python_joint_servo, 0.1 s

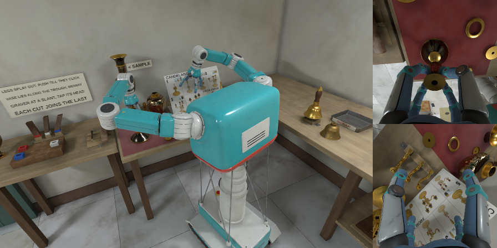R joints 98 44 -50 109 90 -100 100, 443 -72 251, 30 16 -94, 93 -26 26, 126, tips 0 -73 123, 72 0 123, 0 72 123, -72 0 123. L joints 87 69 -60 94 -81 102 -19, 501 314 172, 0 0 -100, 43 -91 0, 27, tips 0 20 121, 21 0 121, 0 -21 122, -20 0 121. Torso joints 303. Base. Camera -555 665 735, 70 -47 -53, -60 -80 -9
right.servo_j([1.712, 0.769, -0.875, 1.897, 1.574, -1.750, 1.738])
right.gripper.move(0.126)
right.move_thumb(0.000, -0.073, 0.123)
right.move_index(0.072, 0.000, 0.123)
right.move_middle(0.000, 0.072, 0.123)
right.move_ring(-0.072, 0.000, 0.123)
left.servo_j([1.514, 1.196, -1.046, 1.633, -1.418, 1.774, -0.337])
left.gripper.move(0.027)
left.move_thumb(0.000, 0.020, 0.121)
left.move_index(0.021, 0.000, 0.121)
left.move_middle(0.000, -0.021, 0.122)
left.move_ring(-0.020, 0.000, 0.121)
torso.move(0.303)
base.move(0.000, 0.000, 0.000)

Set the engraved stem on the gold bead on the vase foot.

left.servo_j([1.486, 1.198, -1.051, 1.651, -1.434, 1.745, -0.333])
left.gripper.move(0.013)
left.move_thumb(0.000, -0.008, 0.101)
left.move_index(-0.018, 0.000, 0.090)
left.move_middle(0.000, 0.018, 0.089)
left.move_ring(0.018, 0.000, 0.091)
